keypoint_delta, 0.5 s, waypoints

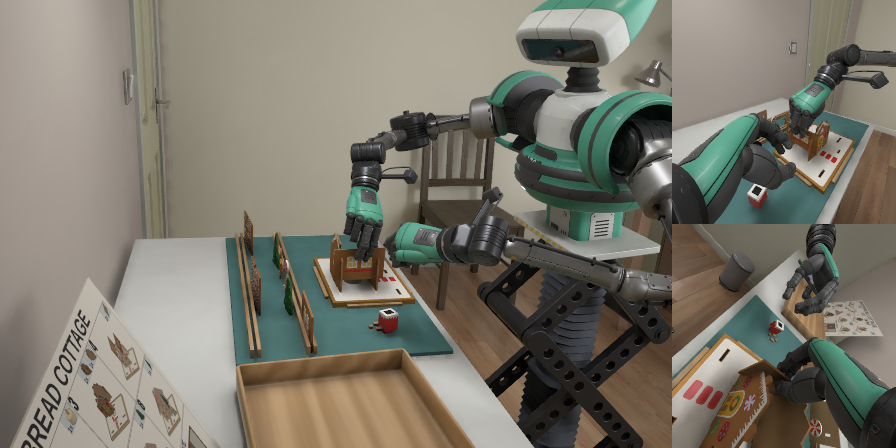R 75 464 1188, -20 98 -8, 15 -5 -99, 0, tips 14 40 125, 24 54 126, 5 55 125, -10 43 56, -22 41 51. L 158 419 1072, -4 72 69, 92 30 -26, 19, tips 15 -30 124, 23 -64 126, 7 -64 125, -10 -40 66, -22 -39 60. Base. Camera 1387, 1 32 95, 100 -5 0

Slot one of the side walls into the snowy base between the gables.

R499525507501500489501498489t502510497i498494498m500494497r500500500l500500500 L500500500496499501504502499t500500500i500500499m499500499r500500500l500500500 B500500500
